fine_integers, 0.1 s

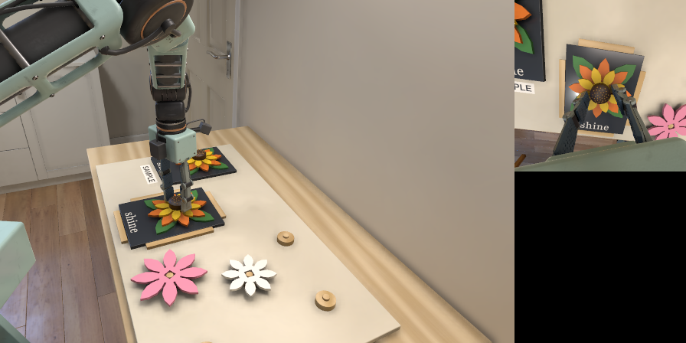R 255 474 63, 1 1 -100, 77 -64 1, 53. Base. Camera 420 -256 574, 3 86 -50, 100 0 6
25508,47404,6334,-28473,-13268,-224,5253,0,0,0

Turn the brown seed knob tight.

25473,47389,6327,-24841,-19227,-192,5254,-3,2,0
